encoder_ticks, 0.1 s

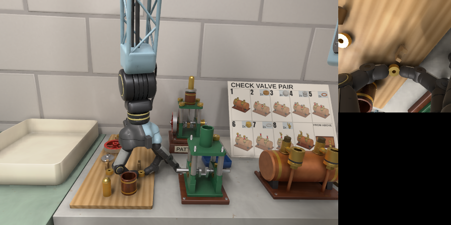R joints -66 67 -10 97 20 18 83, 419 544 12, 4 -3 -100, 76 -65 5, 17, tips 0 -22 156, 30 109 169, 0 18 159, -30 110 169. Torso joints 773. Base. Camera -63 310 376, 91 29 -29, 32 -95 4
1303,2806,1935,3147,2275,2258,2992,17,0,-22,156,30,109,169,0,18,159,-30,110,169,773,0,0,2048

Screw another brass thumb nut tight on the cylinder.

1299,2803,1932,3149,2274,2260,2993,2,0,-21,156,30,101,174,0,12,157,-30,105,171,773,0,0,2048
